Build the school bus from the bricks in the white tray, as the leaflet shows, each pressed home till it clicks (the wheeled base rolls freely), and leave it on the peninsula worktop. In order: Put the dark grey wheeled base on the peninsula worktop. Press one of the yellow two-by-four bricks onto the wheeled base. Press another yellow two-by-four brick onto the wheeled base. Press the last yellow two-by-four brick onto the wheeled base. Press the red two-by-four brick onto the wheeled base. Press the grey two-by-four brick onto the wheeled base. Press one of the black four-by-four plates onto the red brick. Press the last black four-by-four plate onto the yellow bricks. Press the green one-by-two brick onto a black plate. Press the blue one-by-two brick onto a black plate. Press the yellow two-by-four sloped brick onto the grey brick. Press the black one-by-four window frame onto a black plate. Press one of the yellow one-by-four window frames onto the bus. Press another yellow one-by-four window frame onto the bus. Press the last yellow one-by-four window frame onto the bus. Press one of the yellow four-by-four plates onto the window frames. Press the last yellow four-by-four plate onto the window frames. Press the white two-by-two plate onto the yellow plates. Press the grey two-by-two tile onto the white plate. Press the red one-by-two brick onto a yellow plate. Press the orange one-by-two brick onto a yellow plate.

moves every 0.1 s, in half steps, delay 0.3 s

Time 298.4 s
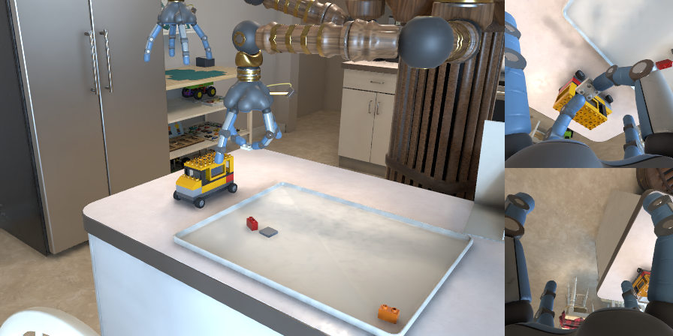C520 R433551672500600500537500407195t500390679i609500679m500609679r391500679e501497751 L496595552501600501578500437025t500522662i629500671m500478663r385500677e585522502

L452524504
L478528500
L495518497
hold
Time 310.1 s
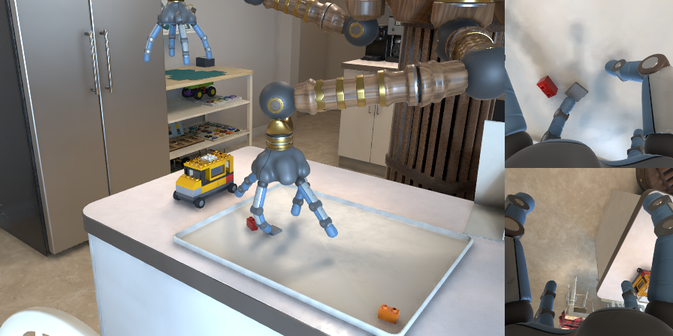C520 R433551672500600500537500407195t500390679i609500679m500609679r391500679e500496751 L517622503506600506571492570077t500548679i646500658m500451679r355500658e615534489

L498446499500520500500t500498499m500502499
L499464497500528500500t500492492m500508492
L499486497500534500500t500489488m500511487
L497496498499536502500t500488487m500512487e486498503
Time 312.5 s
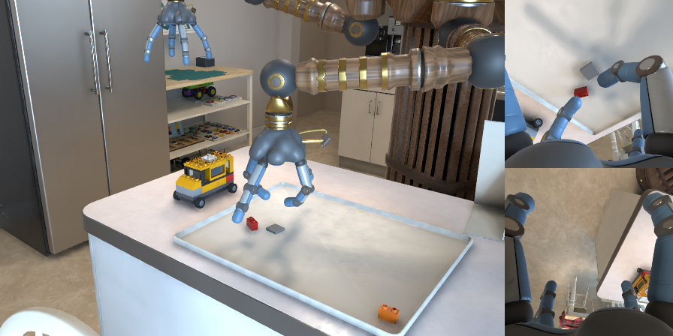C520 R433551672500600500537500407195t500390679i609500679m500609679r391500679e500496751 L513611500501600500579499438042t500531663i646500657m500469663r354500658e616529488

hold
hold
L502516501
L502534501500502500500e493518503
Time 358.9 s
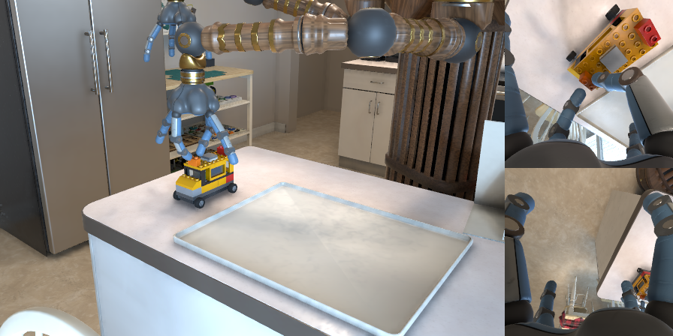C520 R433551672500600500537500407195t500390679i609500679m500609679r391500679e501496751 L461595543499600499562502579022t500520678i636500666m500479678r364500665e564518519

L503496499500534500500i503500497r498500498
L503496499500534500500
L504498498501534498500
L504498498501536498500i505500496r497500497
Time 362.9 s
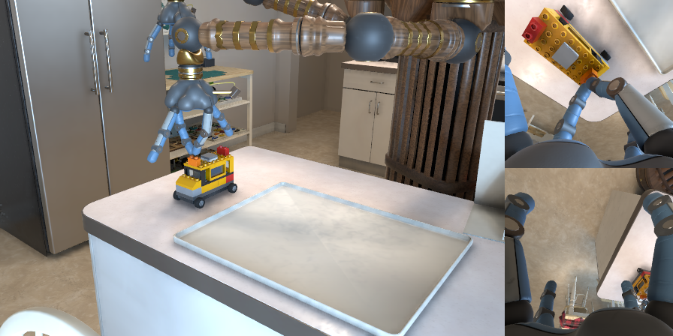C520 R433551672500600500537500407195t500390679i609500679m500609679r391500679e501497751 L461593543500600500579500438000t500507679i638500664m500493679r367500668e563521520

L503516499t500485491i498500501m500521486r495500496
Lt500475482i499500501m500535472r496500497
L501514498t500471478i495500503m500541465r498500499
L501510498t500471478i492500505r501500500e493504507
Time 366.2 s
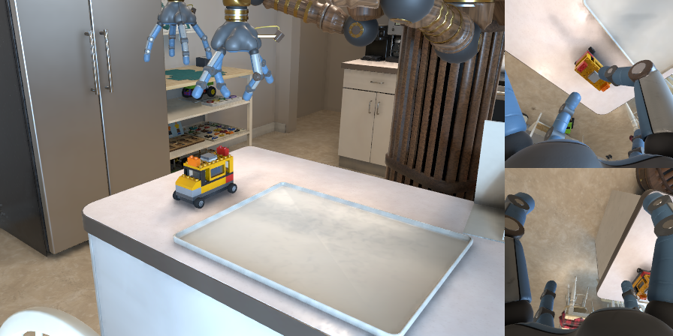C520 R433551672500600500537500407195t500390679i609500679m500609679r391500679e500497751 L488560561500600499579500438048t500534679i646500657m500466679r354500657e579500510

hold
hold
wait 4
L504498501
hold
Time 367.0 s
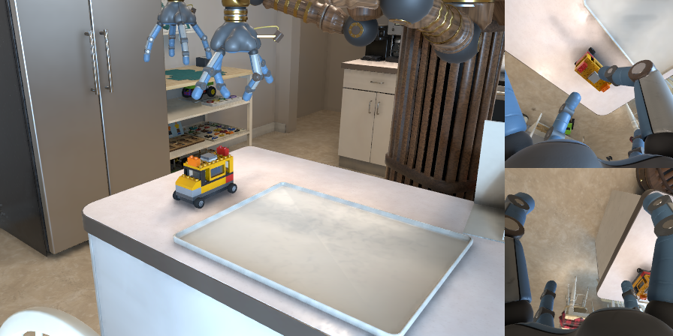C520 R433551672500600500537500407195t500390679i609500679m500609679r391500679e500496751 L488560561500600500579499438048t500534679i646500657m500466679r354500657e579500510

hold
hold
hold
hold
hold
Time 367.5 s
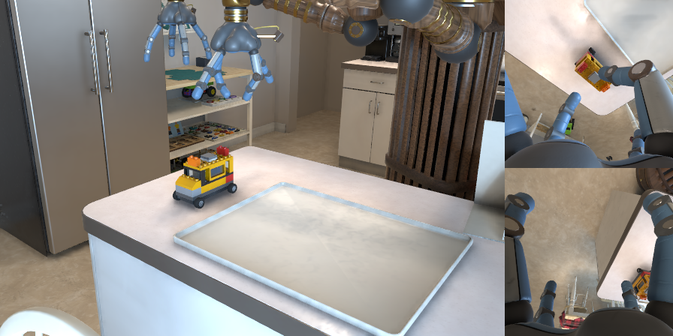C520 R433551672500600500537500407195t500390679i609500679m500609679r391500679e500496751 L488560561500600500579499438048t500534679i646500657m500466679r354500657e579500510

done
